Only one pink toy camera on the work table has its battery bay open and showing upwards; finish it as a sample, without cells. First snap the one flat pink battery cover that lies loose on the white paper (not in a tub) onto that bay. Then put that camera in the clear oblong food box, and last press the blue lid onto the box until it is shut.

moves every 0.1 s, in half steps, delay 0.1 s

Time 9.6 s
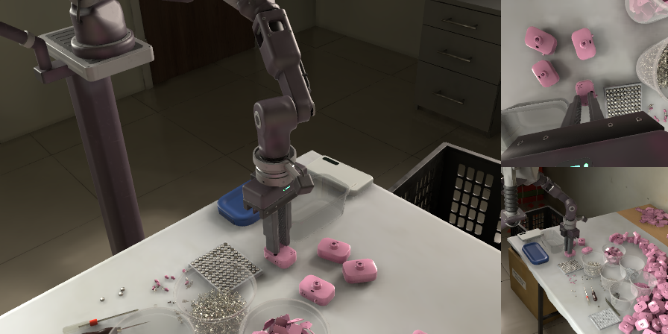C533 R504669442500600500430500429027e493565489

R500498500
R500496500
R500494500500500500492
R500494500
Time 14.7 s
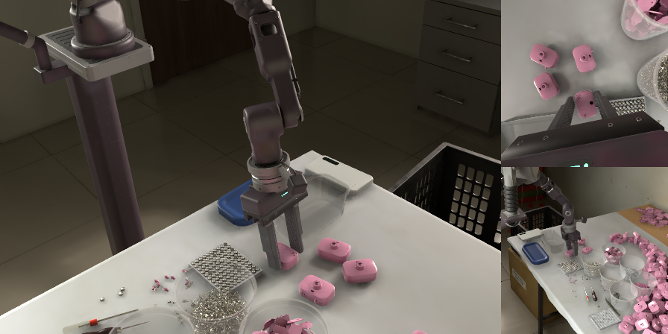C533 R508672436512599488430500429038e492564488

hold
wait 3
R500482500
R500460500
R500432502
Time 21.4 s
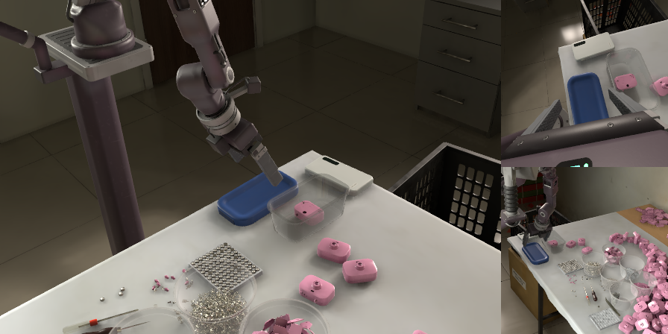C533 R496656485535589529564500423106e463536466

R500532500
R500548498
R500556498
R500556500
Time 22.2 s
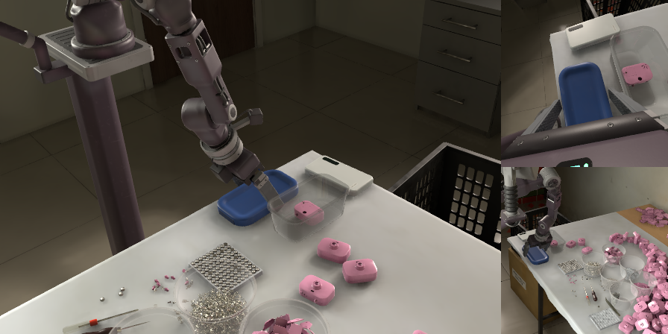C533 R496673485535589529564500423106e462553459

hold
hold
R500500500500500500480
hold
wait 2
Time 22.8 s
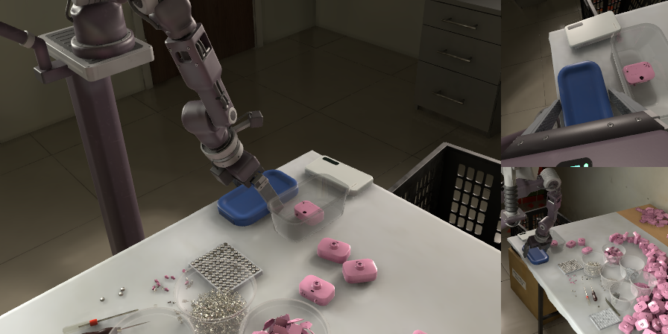C533 R496673485535589529564500423097e462554458

hold
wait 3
R500484500
R500466500498500500500
R500446498
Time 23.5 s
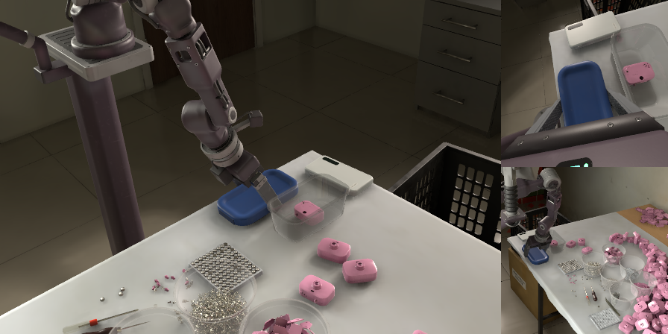C533 R496670485535589528564500423097e462550459

R500430498498500500500
R506416496496498502500
R516414489494498502500
R537444477492500502500
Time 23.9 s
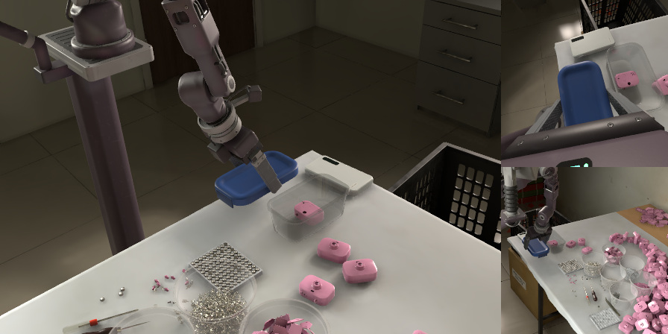C533 R497654483534591526565498424097e464533468

R555478464490500502500
R559498462490500502500
R551504466490500500500
R537506475492502500500
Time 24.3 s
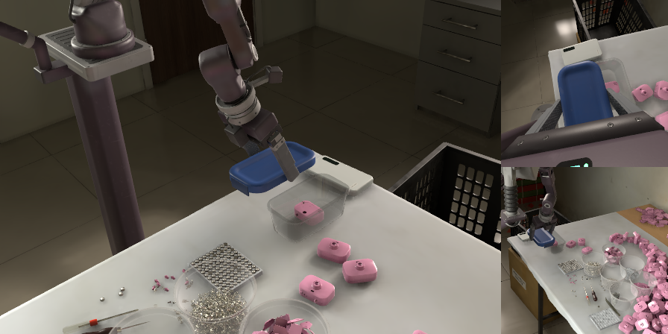C533 R507651477532592521565495424097e473531478

R525504483
R514502491
R504500498498500500500
hold
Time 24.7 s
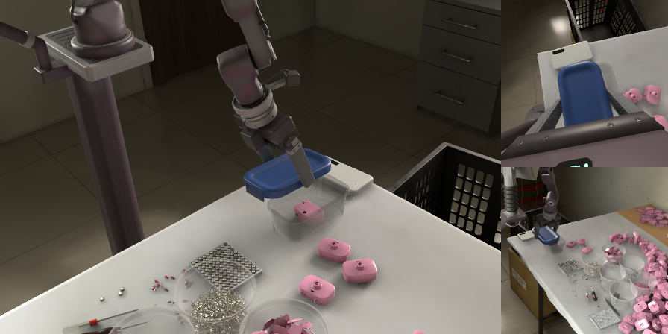C533 R511652474532593518564493424097e476533480

hold
hold
R516502487498500500500
R533504477496500500500
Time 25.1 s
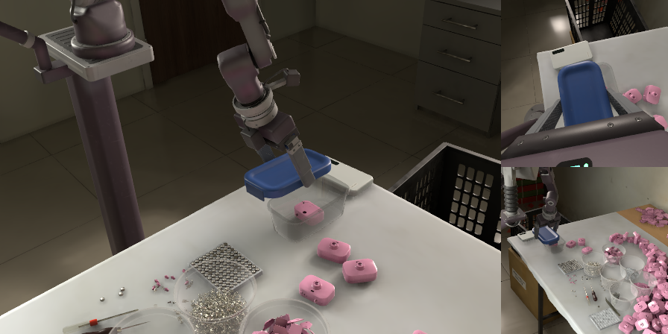C533 R513652473532593517564492424097e477533480

R545510470494500502500e537528527
R545518470494502502500
R529524481
R512528492
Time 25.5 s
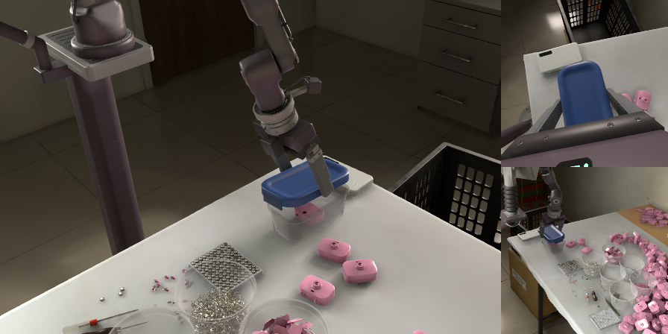C533 R521656468530594515564491424097e483539484

R502522498
R502514500
R502508498
R502504496
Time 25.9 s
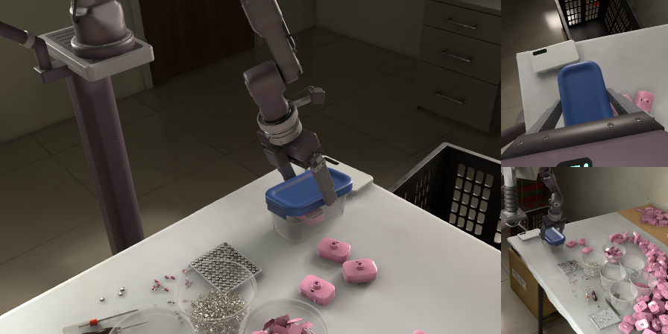C533 R521659468531594514564491424097e484542483

R502502496508500508500
R502502498515500513500
R498502496510500510500
R494502494
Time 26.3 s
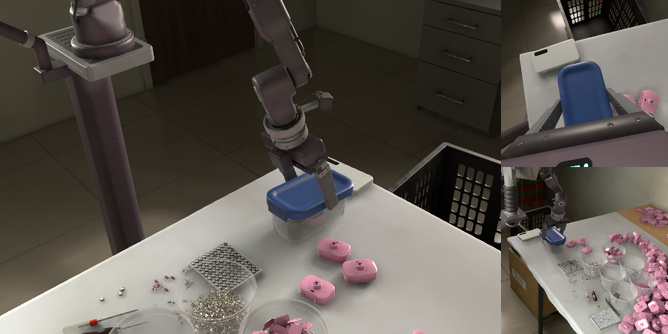C533 R521659467525595521564500423097e486546484

R496502494504500498500
R498504498506500494500
R500506500506500492500
R500506500506500492500
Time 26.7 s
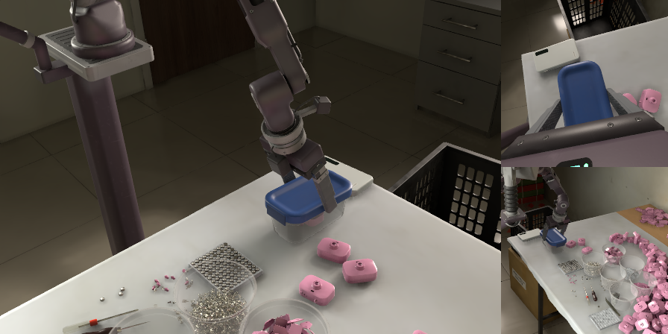C533 R521660467528593524564500423097e483547480

hold
hold
hold
R500506500
R500510500
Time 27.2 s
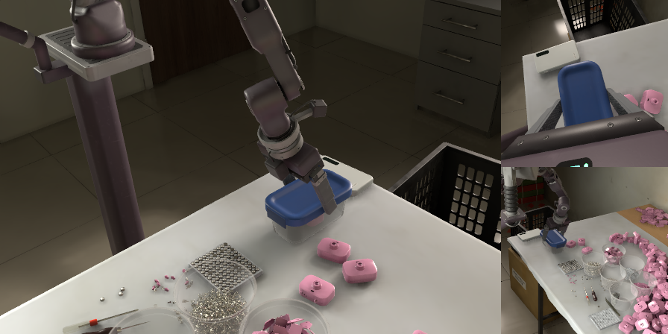C533 R521661466530592525564500423097e482548478

R498512500
R498514500
R498518500
R498520500
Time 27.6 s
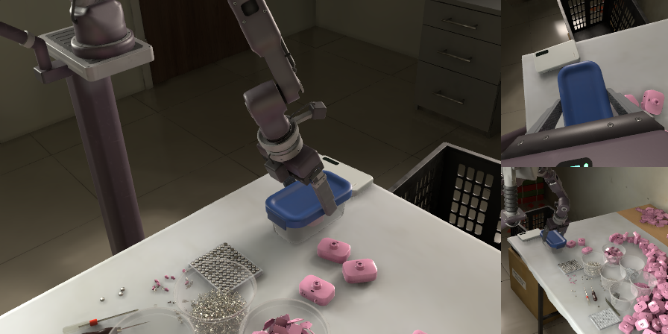C533 R521662466530592526564500424097e482549477

R498520500
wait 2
R498512500498500502513
R498504500
R498502500
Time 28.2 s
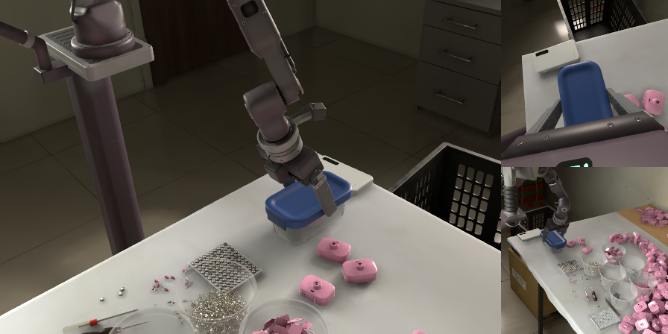C533 R521662466530592526564500424098e482549477

R498500500
R494482496
R488460494498502500500
R480434499492502496500e485430519
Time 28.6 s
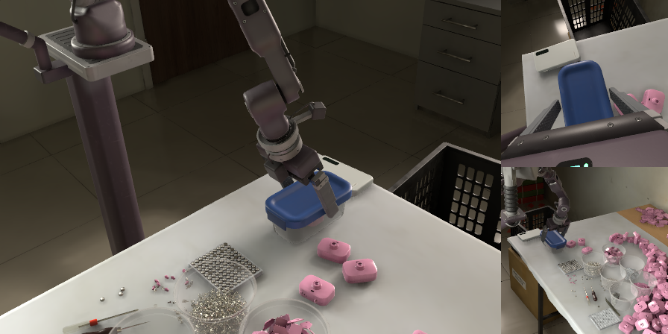C533 R519658466530592525564500423110e481545478

R476420509486502495500e475406529
R477420519482504493500e467402531
R479432525482504491500e465414529
R485452523486502493500e471440523
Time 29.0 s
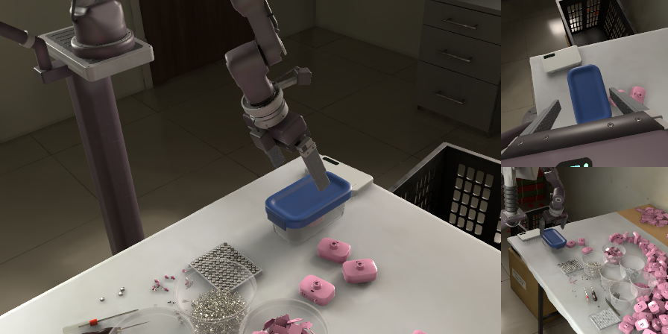C533 R515642469536592512561486422110e474526484

R491470516490502496500
R494486510
R498496504498500500500
hold
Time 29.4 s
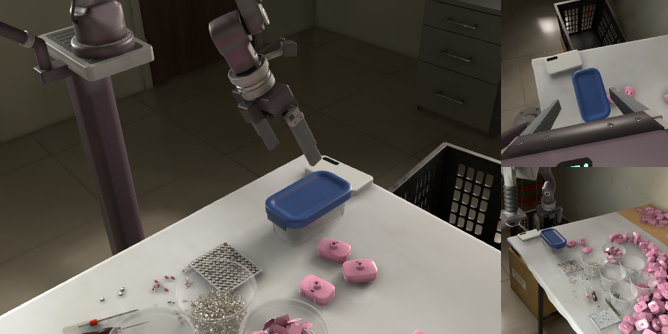C533 R513638471538592507560481422110e472521486

hold
hold
hold
hold
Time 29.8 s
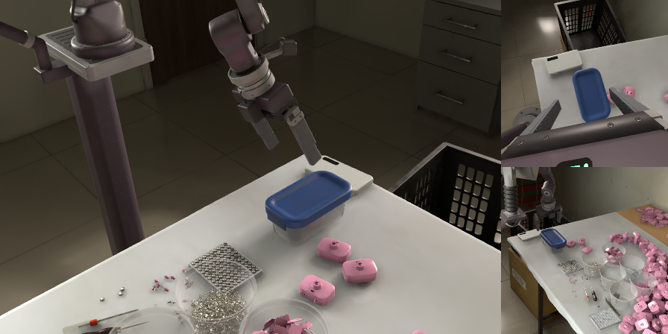C533 R513638471538592507560481423110e472521486

hold
hold
hold
hold
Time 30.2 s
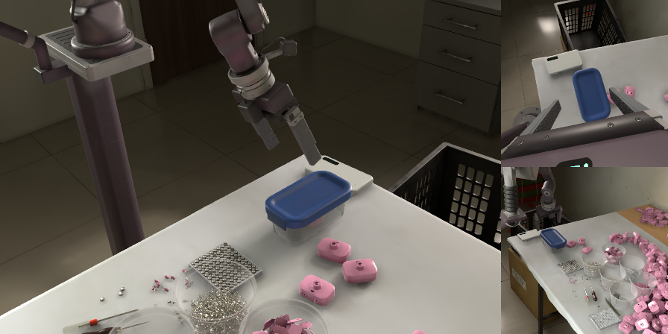C533 R513638471538592507560481423110e472521486

done
